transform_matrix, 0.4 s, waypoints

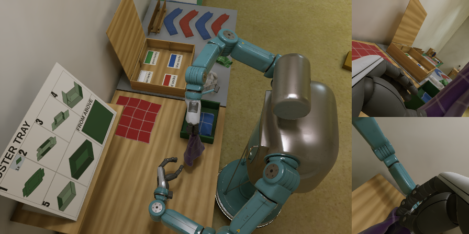R 420 119 330, -2 20 -98, -8 98 20, 0, tips 17 45 123, 28 53 125, 4 47 123. L 460 205 161, -57 -80 -21, -82 58 0, 26, tips 15 -26 124, 21 -67 125, 4 -67 125. Base. Camera 358 618 1256, 13 -50 -85, -97 -25 0
right matrix: -0.996 -0.085 -0.017 0.420 -0.086 0.975 0.204 0.119 -0.001 0.205 -0.979 0.330; gripper: 0.000; thumb: 0.017 0.045 0.123; index: 0.028 0.053 0.125; middle: 0.004 0.047 0.123
left matrix: -0.119 -0.816 -0.565 0.460 -0.167 0.578 -0.799 0.205 0.979 0.000 -0.205 0.161; gripper: 0.026; thumb: 0.015 -0.026 0.124; index: 0.021 -0.067 0.125; middle: 0.004 -0.067 0.125
base: 0.000 0.000 0.000

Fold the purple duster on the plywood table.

right matrix: -0.996 -0.084 -0.017 0.420 -0.086 0.975 0.204 0.120 -0.001 0.205 -0.979 0.330; thumb: 0.019 0.067 0.111; index: 0.019 0.037 0.117; middle: 0.005 0.042 0.120
left gripper: 0.025; thumb: 0.015 -0.027 0.124; index: 0.021 -0.067 0.126; middle: 0.004 -0.067 0.126
